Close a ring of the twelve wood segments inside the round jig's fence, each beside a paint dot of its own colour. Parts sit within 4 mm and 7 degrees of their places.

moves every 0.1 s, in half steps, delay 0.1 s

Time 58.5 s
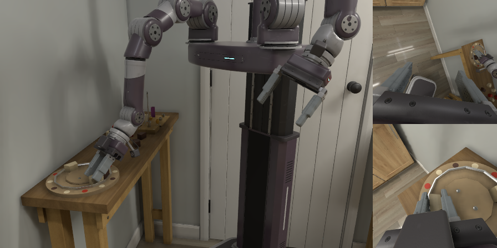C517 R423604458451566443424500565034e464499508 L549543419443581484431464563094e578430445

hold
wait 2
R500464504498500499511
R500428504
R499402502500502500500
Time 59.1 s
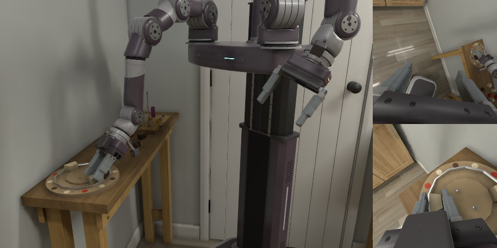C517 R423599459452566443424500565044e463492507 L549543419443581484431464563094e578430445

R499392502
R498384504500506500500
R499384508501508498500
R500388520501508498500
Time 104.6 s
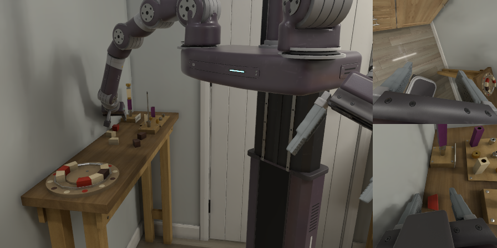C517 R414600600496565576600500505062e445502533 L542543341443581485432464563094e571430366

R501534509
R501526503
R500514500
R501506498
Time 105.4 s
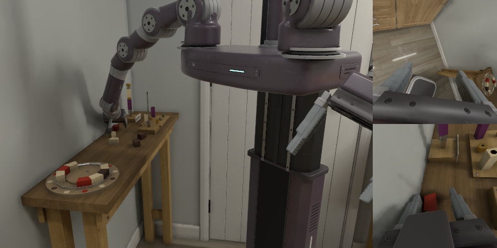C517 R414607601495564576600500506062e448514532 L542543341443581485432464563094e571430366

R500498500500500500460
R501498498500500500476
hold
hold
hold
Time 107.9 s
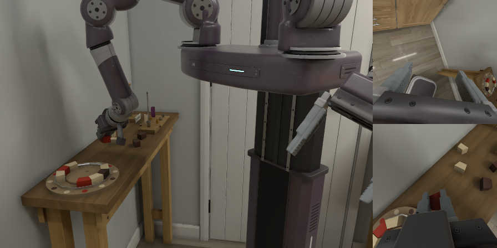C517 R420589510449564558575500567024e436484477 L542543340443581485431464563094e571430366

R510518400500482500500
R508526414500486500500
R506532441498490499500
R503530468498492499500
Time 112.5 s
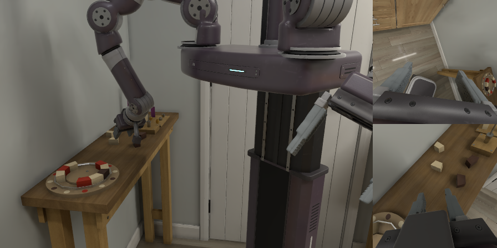C517 R436592526459566563584500554044e438488490 L542543340443581485432464563094e571430366

R536516587500524500500
R527524564500516500500
R517526538500512500500
R509516515
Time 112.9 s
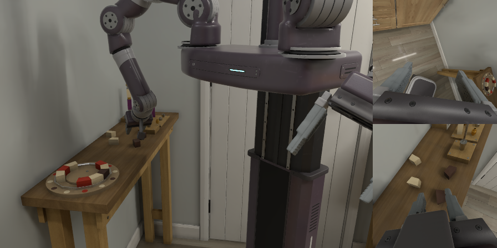C517 R444596545471566569592501539044e443492513 L542543341443581485432464563094e571430366

R503504503
hold
hold
R498516510
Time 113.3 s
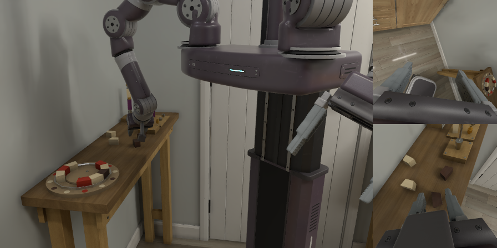C517 R444597546472566569593500537044e443493513 L542543340443581485432464563094e571430366

R495532517501500498495
R495536517
R498534510500500500491
R500526504
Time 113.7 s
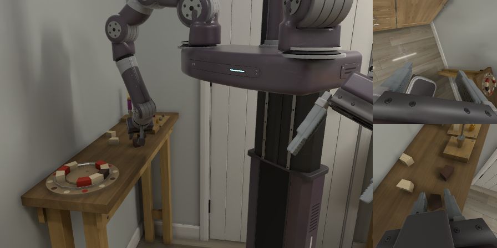C517 R444603549473566570593500537039e444497515 L542543341443581485432464563094e571430366

R500514500
R500506500
hold
hold
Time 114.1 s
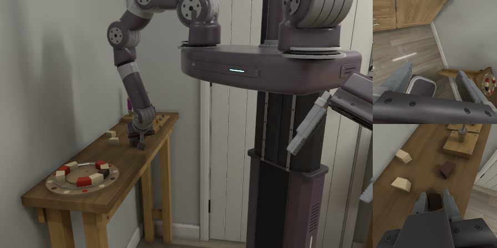C517 R443607550473566570593500537035e445501516 L542543340443581485432464563094e571430366

R501498498500500500465
hold
hold
hold
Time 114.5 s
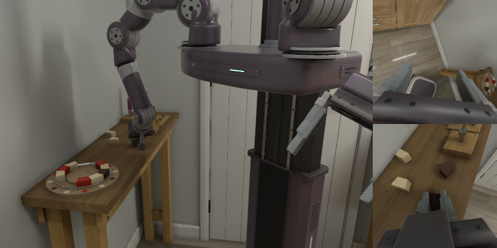C517 R443607549473566570593500537024e445501515 L542543341443581485432464563094e571430366

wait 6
R499468497
R497438492
R487426470500498500500
R475430446500496500500
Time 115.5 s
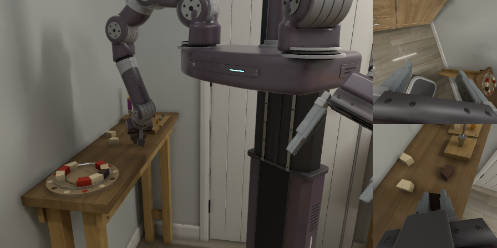C517 R443601549472567569593500537024e444495515 L542543341443581485432464563094e571430366

R463446423501492498500
R455464411501490498500
R451482405500488500500
R451492405500486500500
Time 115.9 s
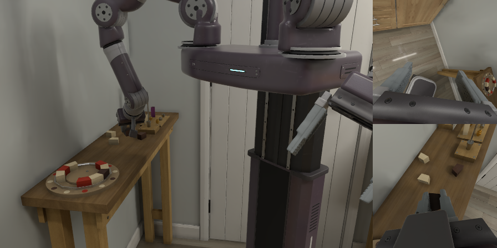C517 R435589531469567568590499543024e437483490 L542543340443581485431464563094e571430366

R452498403500484500500
R452498403500482500500
R452498403498480499500
R450498403498480499500
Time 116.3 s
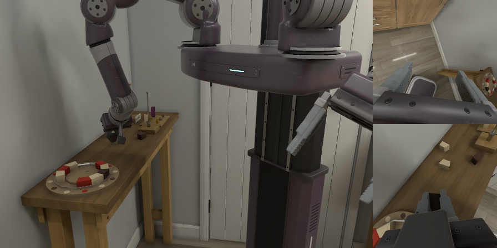C517 R426588513462566565586499551024e437482474 L542543340443581485431464563094e571430366

R450500403498480499500
R450500403500482500500
R452500403499482502500
R452500403498482499500
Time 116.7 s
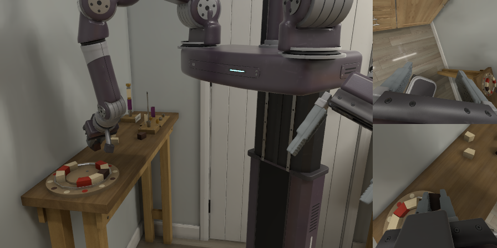C517 R415588492454566559578499563024e441481458 L542543340443581485431464563094e571430366

R453504406498484499500
R453508406498486499500
R458516415500486500500
R465524429499488502500
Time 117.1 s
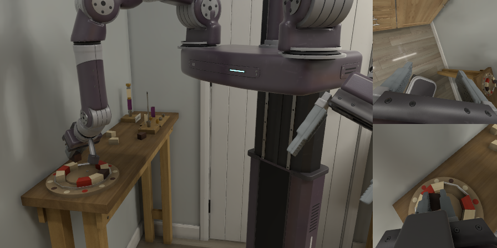C517 R405590471448567553570499571024e444482446 L542543340443581485431464563094e571430366

R477530453497492501500
R486528477
R494518493
R500506500500498500500
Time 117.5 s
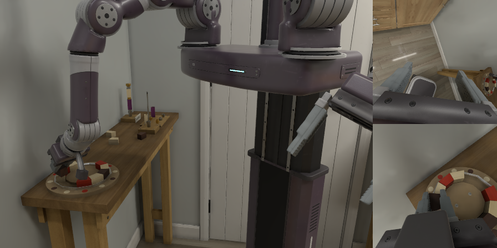C517 R400596460445567550566499575024e446490442 L542543340443581485432464563094e571430366

hold
hold
hold
hold
R502498505
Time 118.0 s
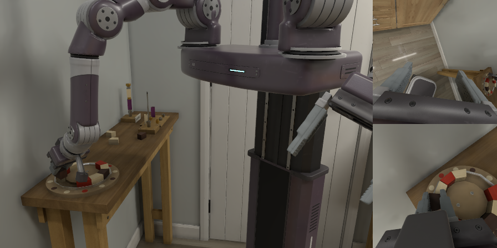C517 R399596459444567549565499576024e446491442 L542543340443581485432464563094e571430366

hold
R500500504
hold
hold
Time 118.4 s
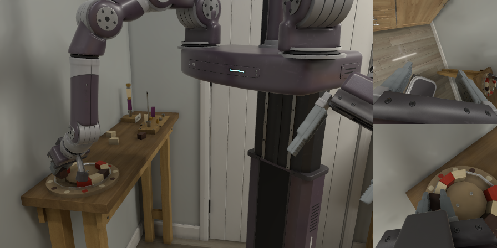C517 R399597460444567549566499576024e446490442 L542543340443581485432464563094e571430366

R501498503
R503504503
R502514505499500502500
R503522508
R503526508
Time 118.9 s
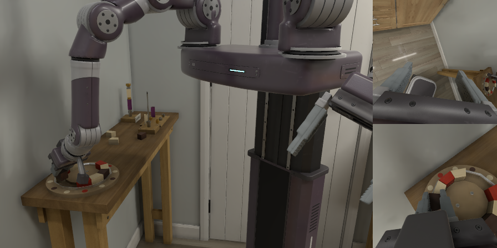C517 R400599460444567549566499575024e446492442 L542543340443581485432464563094e571430366

R501524507
R500520504
R501512503
hold
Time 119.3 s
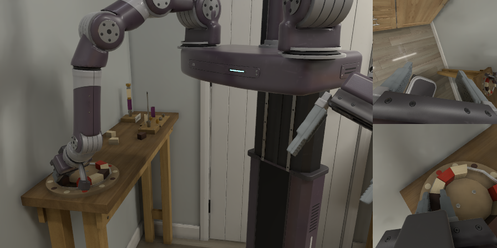C517 R400604461444567549566499576024e446498443 L542543340443581485432464563094e571430366

R502500501
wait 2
R499498502499500502510
R499498502500500500509
hold
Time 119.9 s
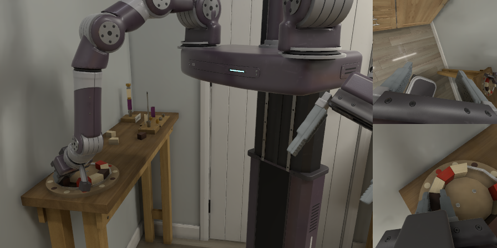C517 R400604461444567549565500576034e446498443 L542543340443581485432464563094e571430366

hold
hold
hold
R503468508497504501511
R508440517497508501500
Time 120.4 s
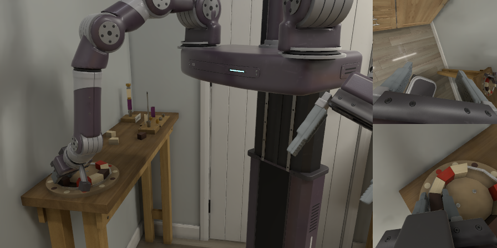C517 R400604461444567549566499576033e446498443 L542543340443581485432464563094e571430366

R520434545500514500500
R530446576503518499500
R536462598500524500500
R541478607500528500500
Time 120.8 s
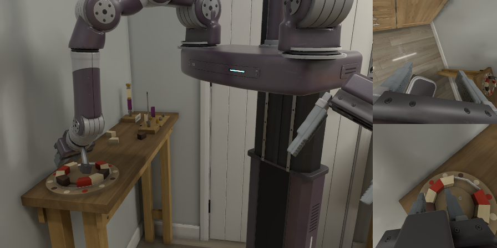C517 R403592470448567553572500570044e444485446 L542543340443581485432464563094e571430366

R544492610500532500500
R546498611503534499500
R547498609503536499500
R547498609500538500500
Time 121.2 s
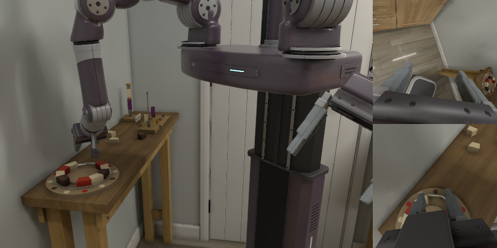C517 R412590492461567563585500553044e439482457 L542543340443581485432464563094e571430366

R547498609500538500500
R549498608502538501500
R548498606502540501500
R548498606500540500500
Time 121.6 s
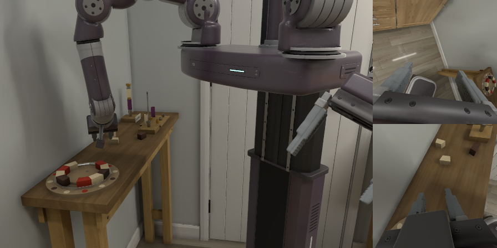C517 R421589514479567571596500528044e435481473 L542543340443581485432464563094e571430366

R548498606500540500500
R548498606503540499500
R549500604503538499500
R548500601500536500500
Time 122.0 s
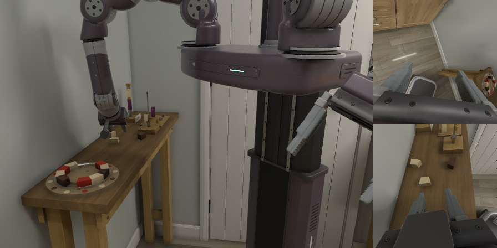C517 R431589536500567574600500500044e433481493 L542543340443581485432464563094e571430366

R548502601500534500500
R546508600502532501500
R542516590503528499500
R535524576503526499500
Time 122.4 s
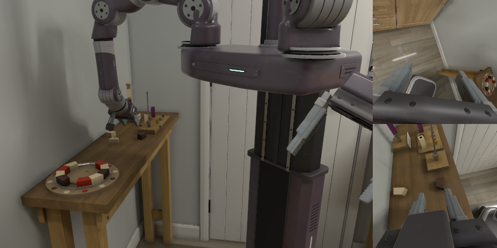C517 R441591559520567571596500473044e438484517 L542543341443581485432464563094e571430366

R526530550500522500500
R517530527500518500500
R509518510
hold
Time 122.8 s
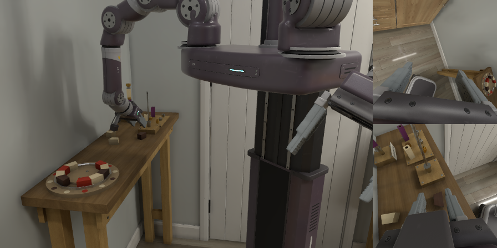C517 R445597569530567568591500459044e440490523 L542543341443581485432464563094e571430366

hold
hold
hold
hold
hold
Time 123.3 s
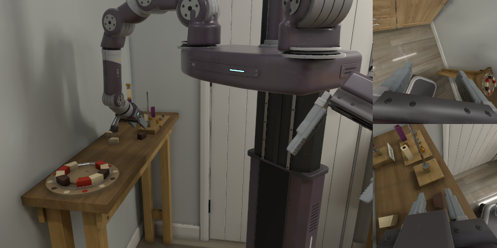C517 R446598569531567568591500459044e440491523 L542543341443581485432464563094e571430366

R501498498
hold
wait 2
R505516504500502500500
R509532508500502500495
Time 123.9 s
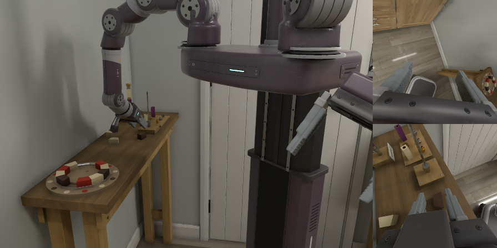C517 R446598569531567568591500459044e440491523 L542543341443581485432464563094e571430366

R511538509
R506534507500500500496
R503524503
R503516499
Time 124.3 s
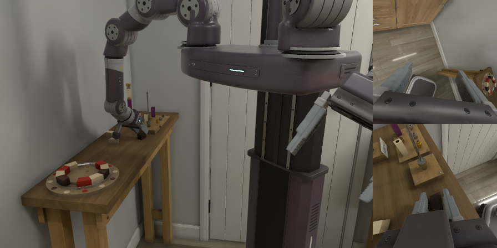C517 R447606571532567567591499458035e441498524 L542543341443581485432464563094e571430366

hold
hold
R500498500
R500498500499500502465
hold
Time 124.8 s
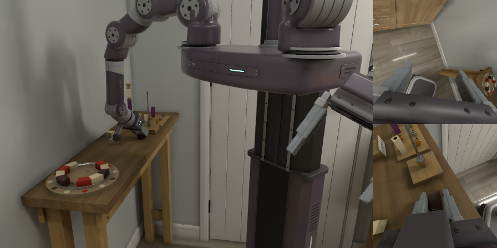C517 R447607570532567567591500458035e442501524 L542543341443581485432464563094e571430366

hold
hold
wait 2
R501476498500492500500
R499454497500484500500
